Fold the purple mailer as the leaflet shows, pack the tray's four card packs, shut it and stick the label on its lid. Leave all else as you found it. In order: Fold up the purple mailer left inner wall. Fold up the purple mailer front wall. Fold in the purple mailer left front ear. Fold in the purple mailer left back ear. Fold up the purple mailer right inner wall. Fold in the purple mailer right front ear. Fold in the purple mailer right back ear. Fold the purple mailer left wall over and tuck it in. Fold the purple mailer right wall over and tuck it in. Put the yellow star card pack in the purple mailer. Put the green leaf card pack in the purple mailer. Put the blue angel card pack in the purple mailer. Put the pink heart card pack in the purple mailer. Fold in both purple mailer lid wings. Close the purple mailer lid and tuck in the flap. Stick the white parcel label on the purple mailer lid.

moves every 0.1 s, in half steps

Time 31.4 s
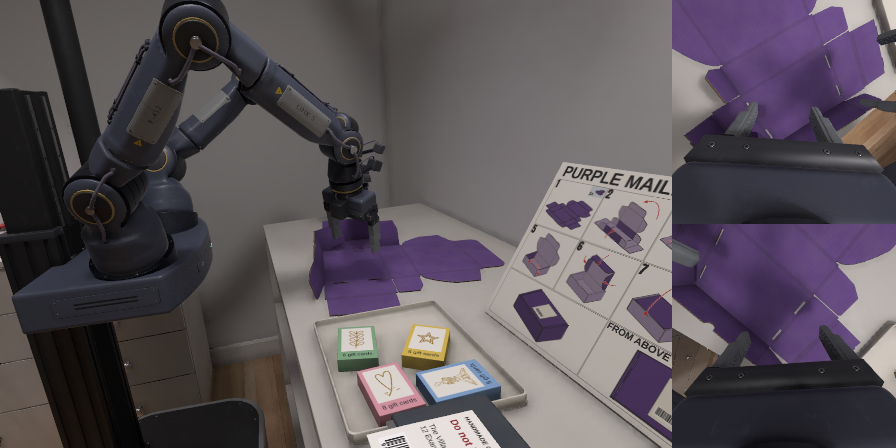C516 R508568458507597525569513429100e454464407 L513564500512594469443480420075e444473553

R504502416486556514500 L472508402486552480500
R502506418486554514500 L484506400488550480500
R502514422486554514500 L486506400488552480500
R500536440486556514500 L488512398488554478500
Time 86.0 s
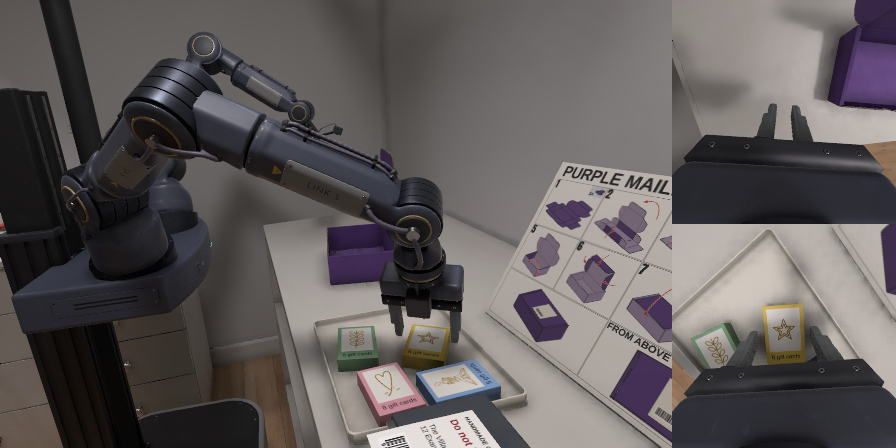C516 R532585389512594532594500465074e455493374 L491553550521598501503500400020e414451557

R498526500
R498514500500500500478
hold
hold
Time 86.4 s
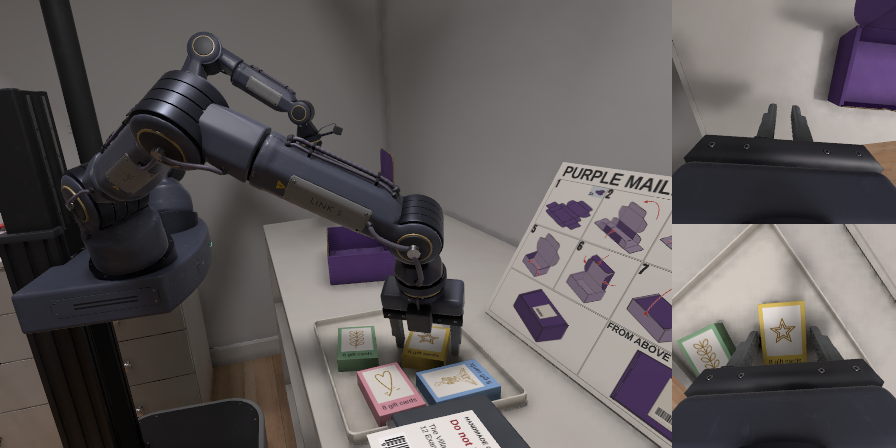C516 R532589389512594532594500465067e456495373 L491553551521598501503500400020e414451557

R498498502
hold
hold
R498496502
R498484502
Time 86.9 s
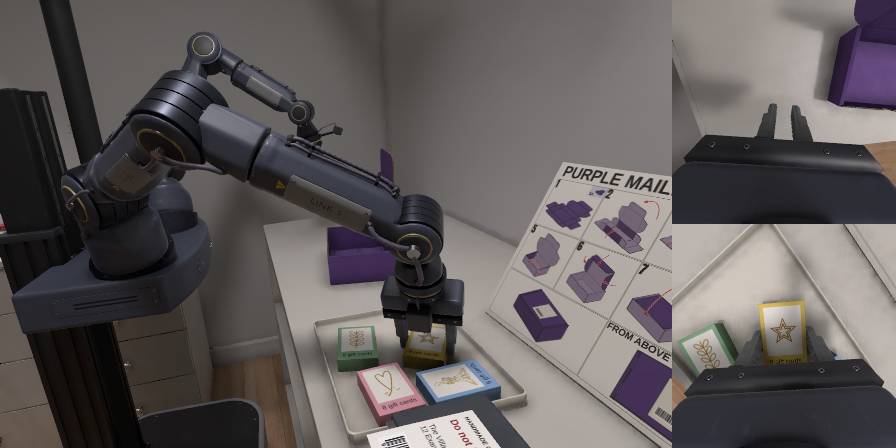C516 R532589389512594532594500465060e456495374 L491553551521598501503500400020e414451557

R496464502
R494426508
R488398522500502500500
R470412558500512500500
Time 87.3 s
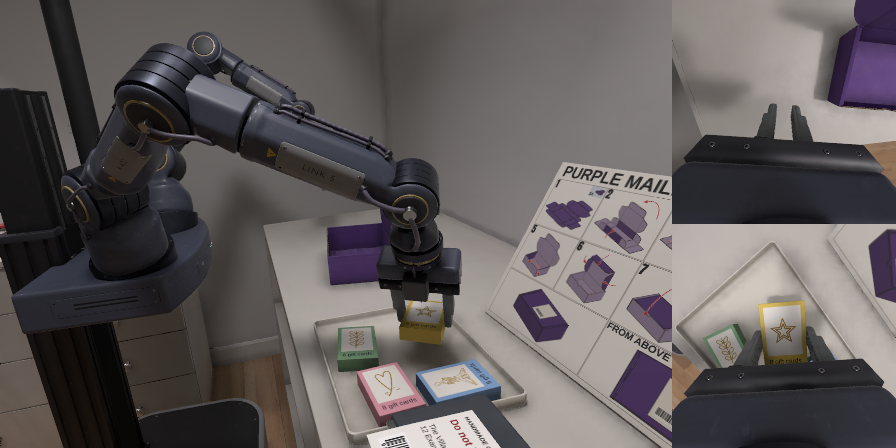C516 R531574391513594532593500464060e452485375 L491553550521598501503500400020e414451557

R452446592500524500500
R444470608500534500500
R444480614500542500500
R444484616502546500500
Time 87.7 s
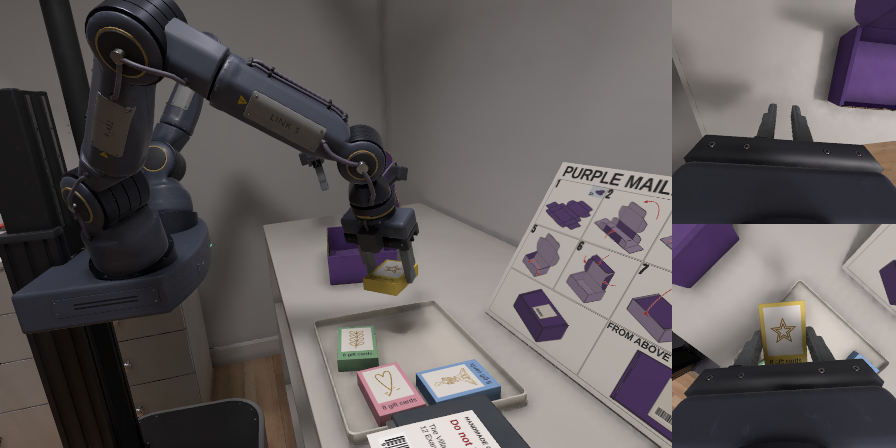C516 R520566413520594527582499442060e444467384 L491553551521598501503500400020e414451557

R448484612502546502500
R460488616500548502500
R474492620500548500500
R486494626500548500500
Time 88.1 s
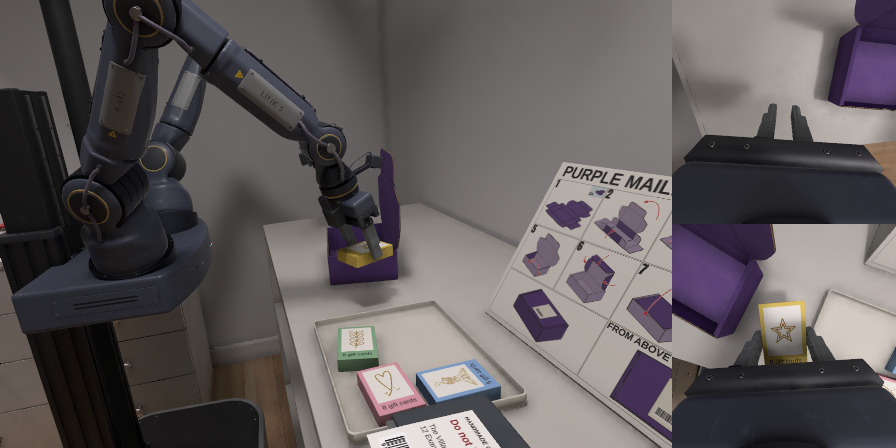C516 R512564438529594519556500417060e443456403 L491553551521598501503500400020e415451557

R494496626500546500500
R497500630500548500500
R499502626500548500500
R499504628500548500500e503512638
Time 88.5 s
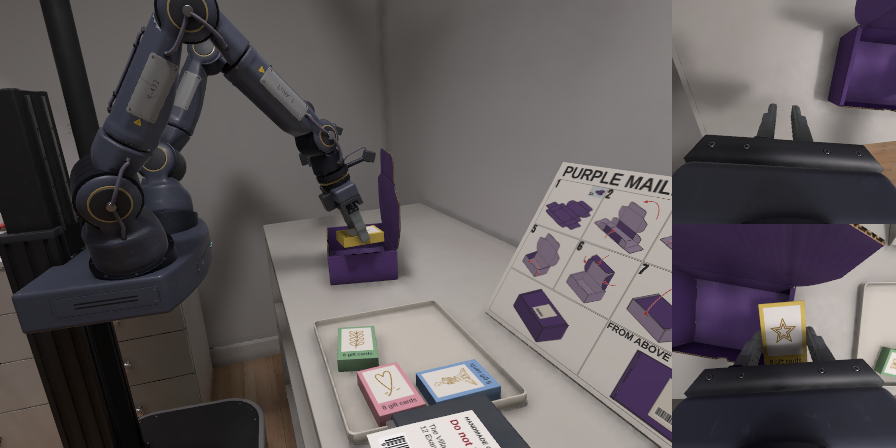C516 R511565466533594507523500403060e446453432 L491553551521598500503500400020e415451557

R499506626502544498500
R497508630502528498500
R497506626
R496504594
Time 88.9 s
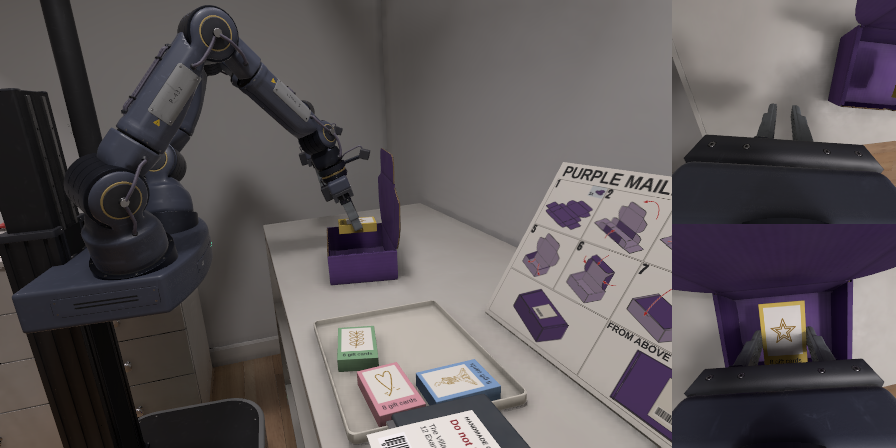C516 R511566493534594500502500400060e445459457 L491553551521598500503500400020e414451557

R498502562
R498502528
R498500508
hold
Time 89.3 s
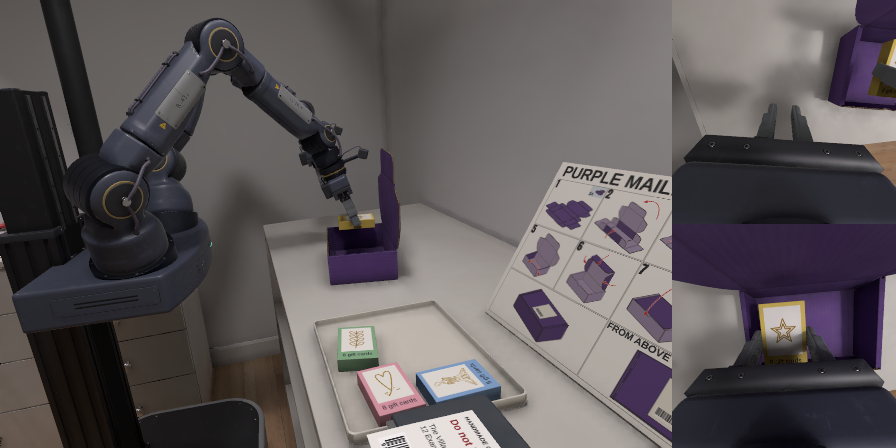C516 R511567502534594501503500400060e445462462 L491553551521598500503500400020e414451557

hold
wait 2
R498498496
R498498494
hold
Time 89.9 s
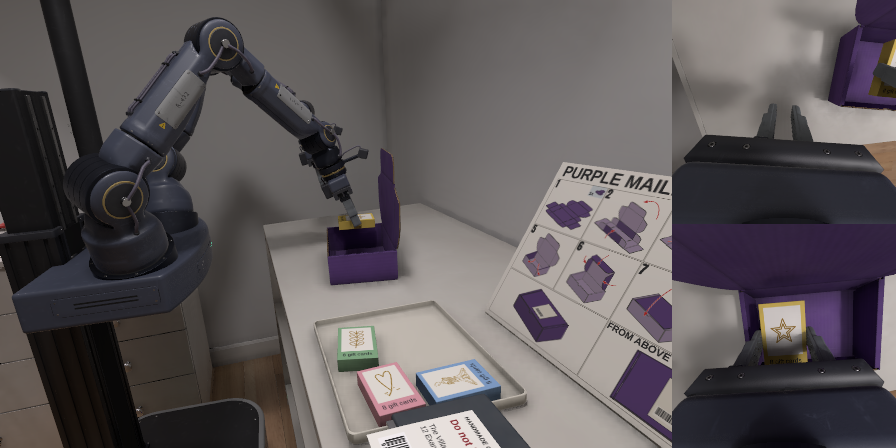C516 R511567502534594501503500400060e445461461 L491553551521598500503500400020e414451557

hold
hold
R498526498
R498554498
R500566498
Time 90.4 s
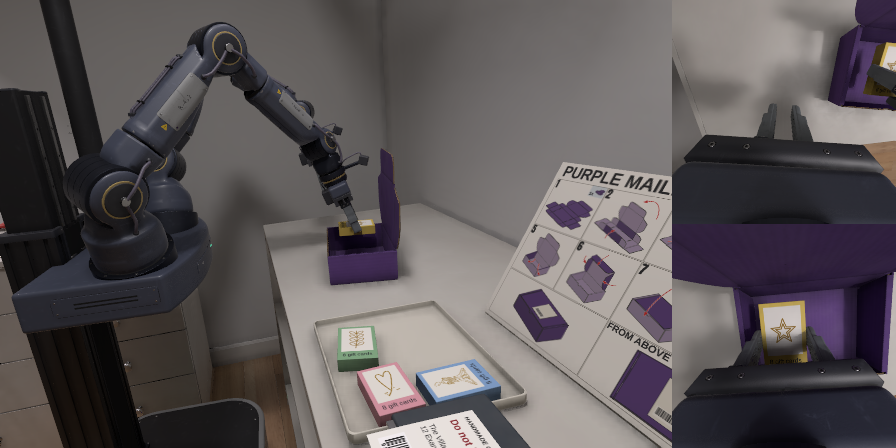C516 R511571502534594501503500400060e447464464 L491553551521598500503500400020e414451557

R498562498
R498556498
R498552496
R498536498
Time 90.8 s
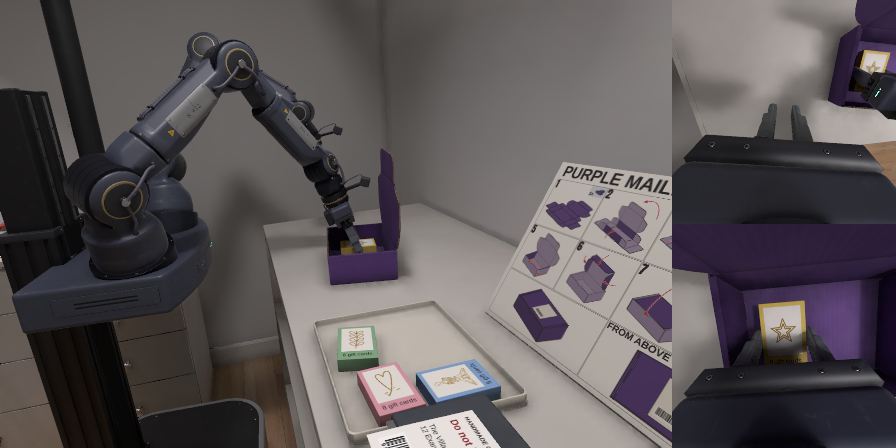C516 R511586501534594501503500400060e450471469 L491553551521598500503500400020e414451557

R498520498500500500514
R498506498500500500512
hold
hold
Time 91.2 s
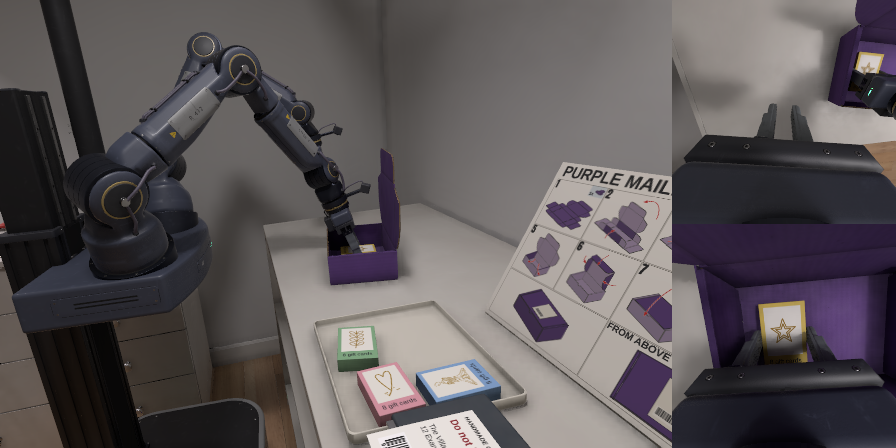C516 R511589501534594501503500400069e451473471 L491553551521598500503500400020e414451557

hold
hold
R500494500
R500478500
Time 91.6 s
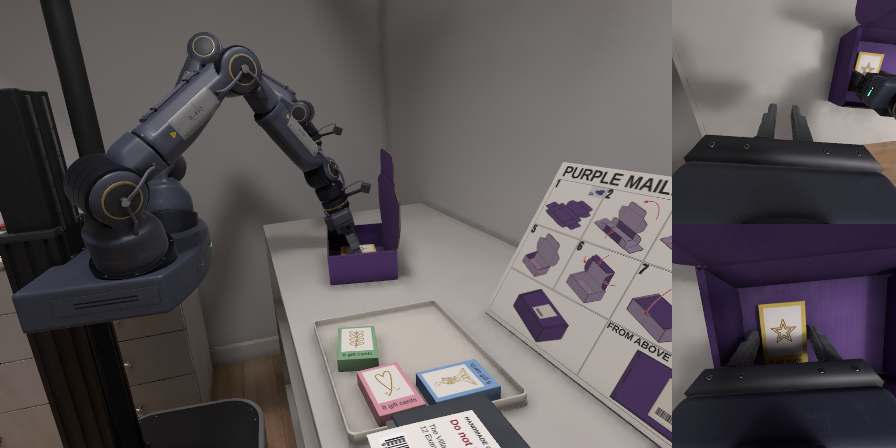C516 R511588502534594501503500400072e451473470 L491554551521598500503500400020e414451557

R498452498
R496414492500500500503
R498388480
R498406438500508500500
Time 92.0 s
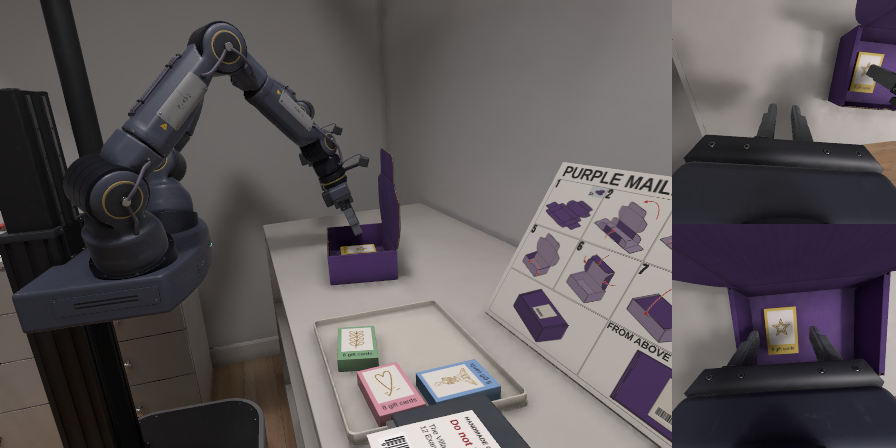C516 R511569498534594501502500400075e447463463 L491553551521598500503500400020e414451557

R498444392500520500500
R497474368500538500500e484466444
R497490358500554500500
R495496356500564500500
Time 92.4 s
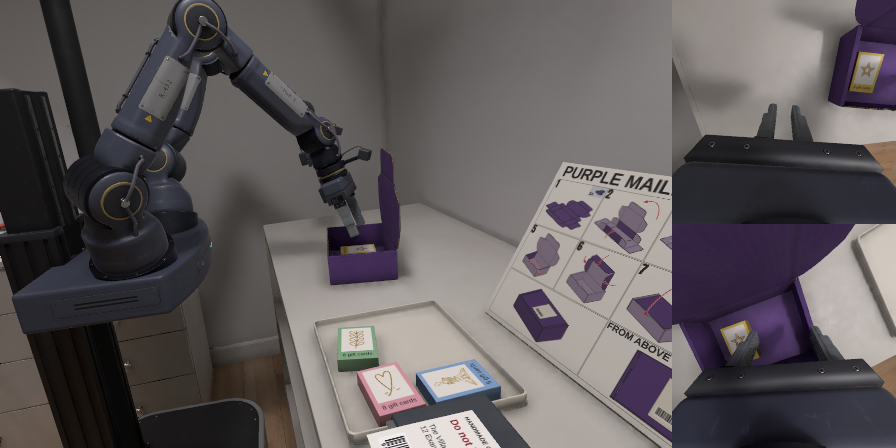C516 R511564470533594490470501405075e442454451 L491554551521598500503500400020e414451557

R493496356500566500500
R491500362498564500500
R491504362498562500500
R489506364500562500500
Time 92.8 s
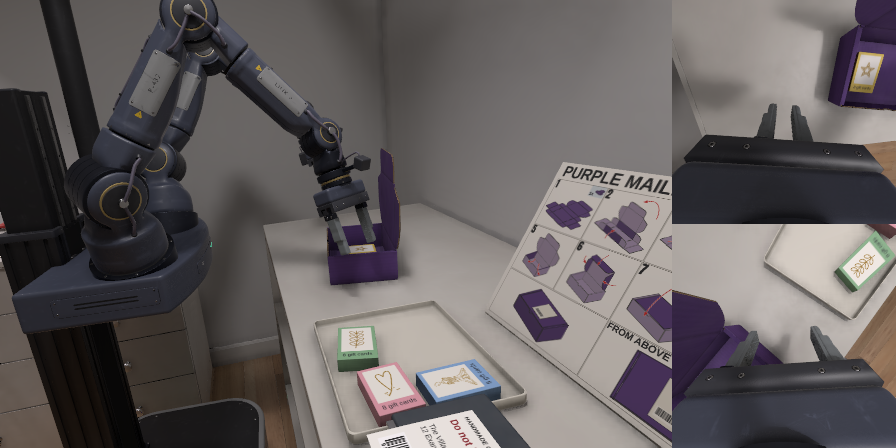C516 R509565439525594476429500429075e441452446 L491553551521598500503500400020e414451557

R485508358500564500500
R483508364500562500500
R483510362498564500500
R485520366498564500500
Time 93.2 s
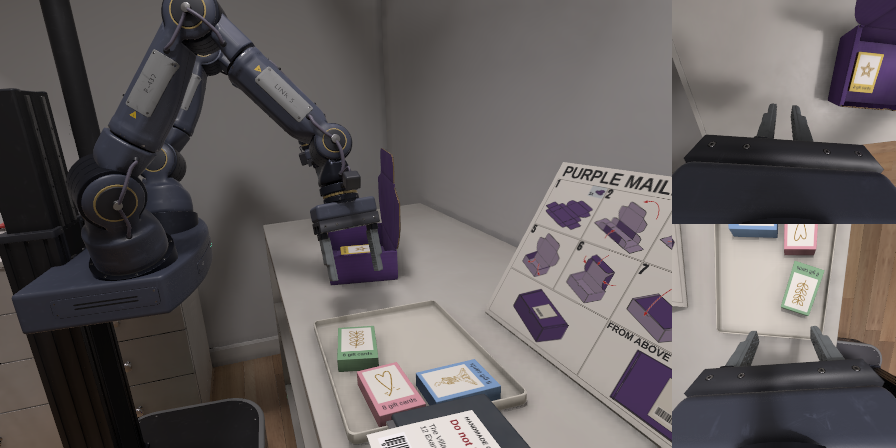C516 R506567410510594467404500470075e446454439 L491553551521598500503500400020e414451557

R485532374500562500500
R488534406500548500500
R492528442500530500500
R496514476500514500500
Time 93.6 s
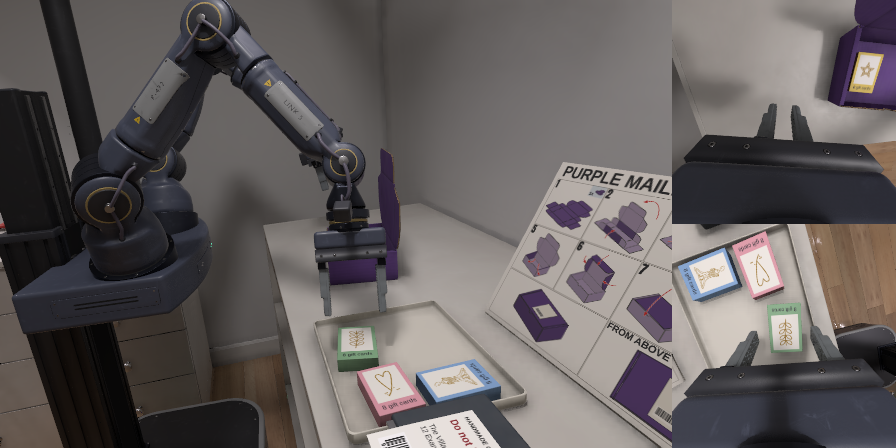C516 R504574392499594466400500502075e455461434 L491553551521598500503500400020e414451557

hold
hold
R498498500
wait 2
R498500502
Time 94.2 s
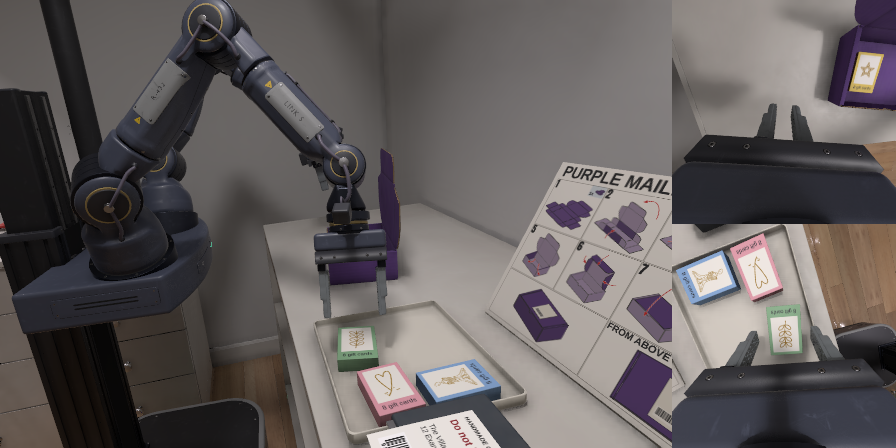C516 R504574392499594466400500502075e455461433 L491553551521598500503500400020e414451557

hold
hold
hold
R498532498
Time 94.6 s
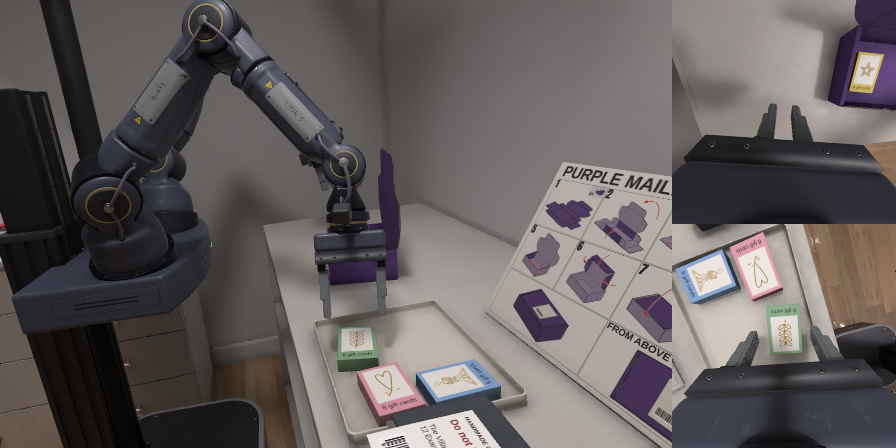C516 R504575392499594466400500502075e456461433 L491553551521598500503500400020e414451557

R498564496
R496564496
R498546498
R496528500
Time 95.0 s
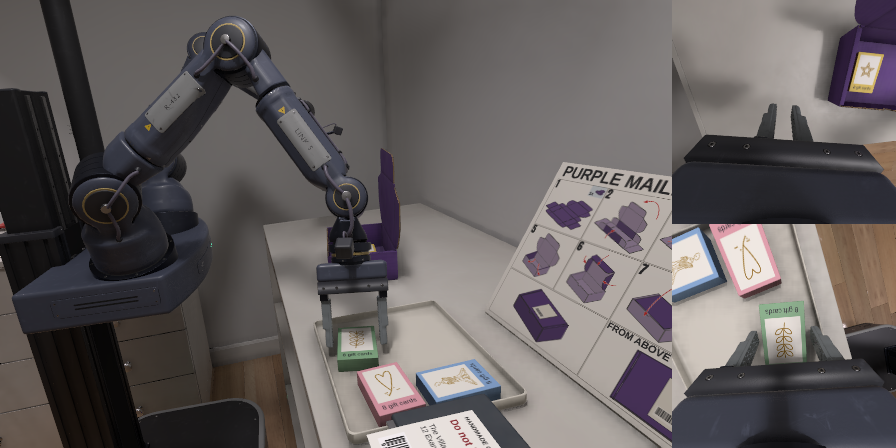C516 R504587391499594466400500502075e463469434 L491553551521598500503500400020e414451557

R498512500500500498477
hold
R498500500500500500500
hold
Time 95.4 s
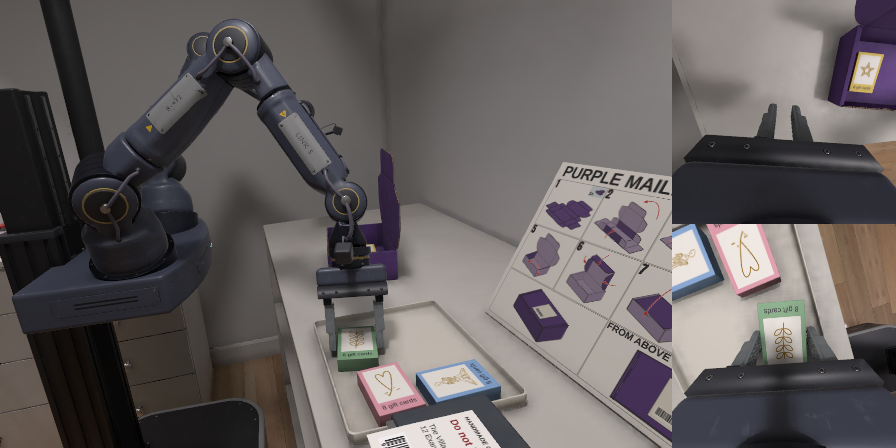C516 R504589391499594466400500502061e463470434 L491553551521598500503500400020e414451557

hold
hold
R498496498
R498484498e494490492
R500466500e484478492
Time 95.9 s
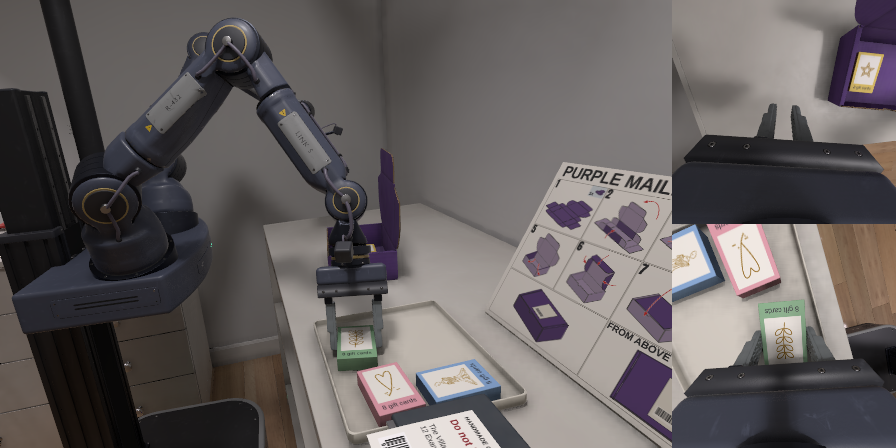C516 R504587391499594466400500502060e463469434 L491553551521598500503500400020e414451557

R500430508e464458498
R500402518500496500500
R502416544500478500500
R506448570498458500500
